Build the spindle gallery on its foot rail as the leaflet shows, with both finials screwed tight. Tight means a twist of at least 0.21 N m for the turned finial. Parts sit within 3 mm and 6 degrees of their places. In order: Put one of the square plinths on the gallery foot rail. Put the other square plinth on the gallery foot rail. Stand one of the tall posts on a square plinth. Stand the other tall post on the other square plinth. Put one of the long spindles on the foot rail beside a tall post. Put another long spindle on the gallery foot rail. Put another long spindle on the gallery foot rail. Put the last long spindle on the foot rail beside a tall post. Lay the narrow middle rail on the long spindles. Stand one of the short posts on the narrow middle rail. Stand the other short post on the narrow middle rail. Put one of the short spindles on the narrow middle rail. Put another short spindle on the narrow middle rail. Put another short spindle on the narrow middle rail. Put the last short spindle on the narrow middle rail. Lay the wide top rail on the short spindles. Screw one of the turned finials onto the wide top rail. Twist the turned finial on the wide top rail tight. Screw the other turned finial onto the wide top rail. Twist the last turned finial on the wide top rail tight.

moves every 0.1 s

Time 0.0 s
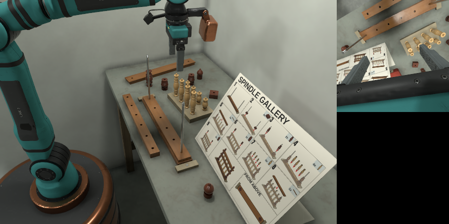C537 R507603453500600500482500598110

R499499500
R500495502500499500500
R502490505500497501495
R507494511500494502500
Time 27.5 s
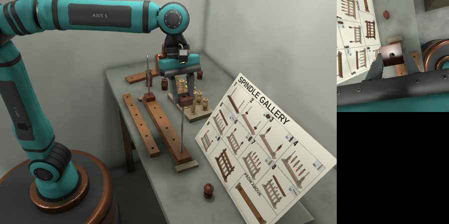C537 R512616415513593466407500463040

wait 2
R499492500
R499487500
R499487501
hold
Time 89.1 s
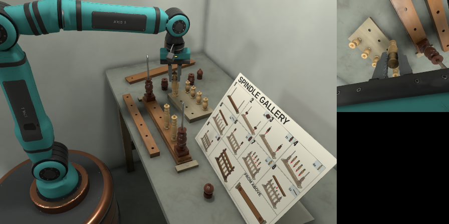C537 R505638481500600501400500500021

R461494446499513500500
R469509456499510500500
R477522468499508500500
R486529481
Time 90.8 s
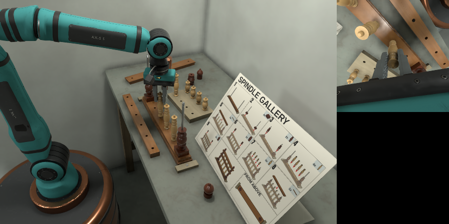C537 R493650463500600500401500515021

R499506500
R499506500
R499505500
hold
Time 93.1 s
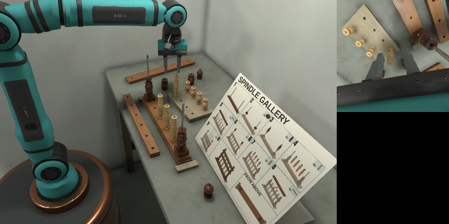C537 R506635496500600499400500495039

R513509539
R508513524501496500500
R503511511
R501507505
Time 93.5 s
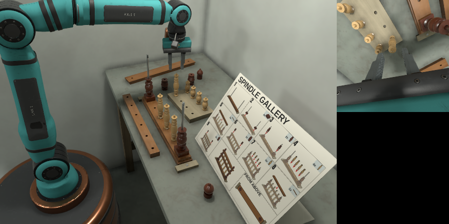C537 R510638506500600500401500489039

hold
hold
hold
hold
R499509499
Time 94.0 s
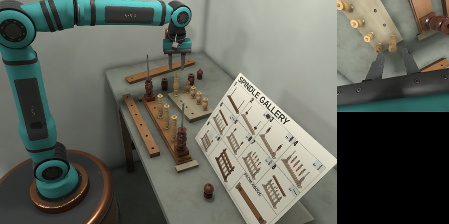C537 R510639506500600500401500489039

R500519499
R500529499
R500531499
R499530499
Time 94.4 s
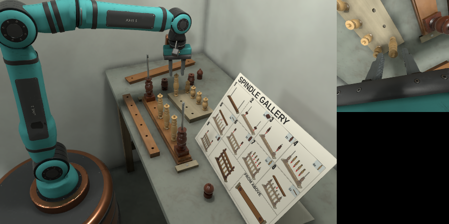C537 R510647506500600500401500489039

R499525499
R499517499
R499508500
hold
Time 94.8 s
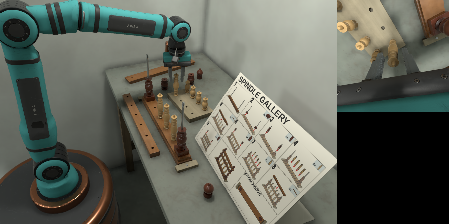C537 R510654506500600500401500489039

hold
R499499499500499500461
hold
hold
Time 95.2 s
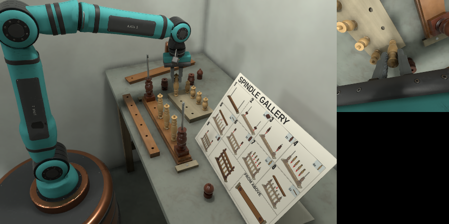C537 R510654506500600500401500488021

hold
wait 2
R499488500
R499475499500501500500
R495460495500503500500
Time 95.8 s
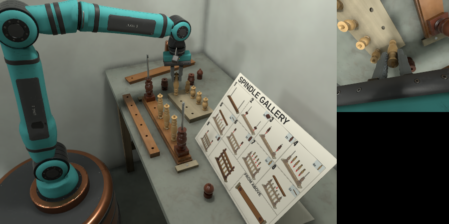C537 R510652506500600500401500488021

R490450489500506500500
R480446478500510500500
R471446467500512500500
R464448459500513500500
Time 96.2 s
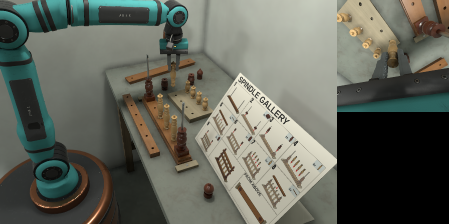C537 R505636501500600500400500497021

R461451456500514500500
R462464458499516500500
R466483461499517500500
R471510468499518500500
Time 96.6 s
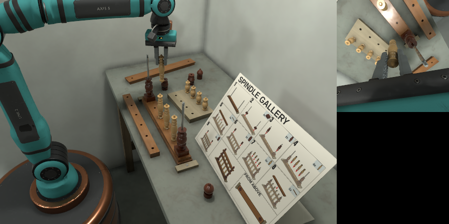C537 R493623487500600501401500514021

R477534474499519500500
R484550483500518500500
R490557489500515500500
R494550494500511500500
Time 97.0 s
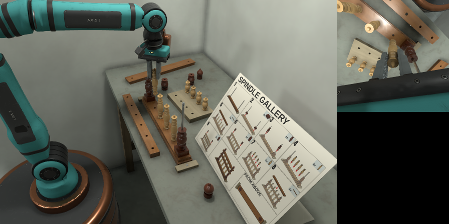C537 R487637480500600500406500534021

R496539497500507500500
R498522499
hold
R499503500
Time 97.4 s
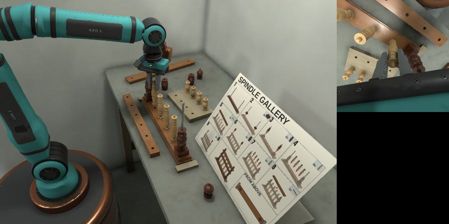C537 R487646480500600500408500539021

hold
hold
hold
R499500500
R499502500
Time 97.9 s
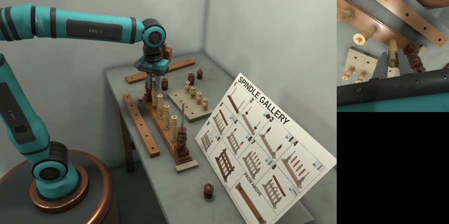C537 R487647480500600500408500539021

R499504500
R500506500
R500507500
R499507500
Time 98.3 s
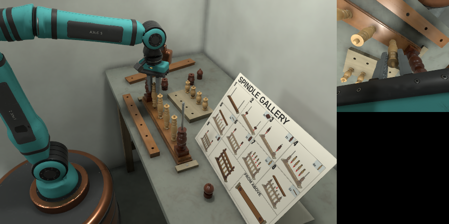C537 R487650480500600500408500539021

R499506500
R499506500
R499506500
R499505500
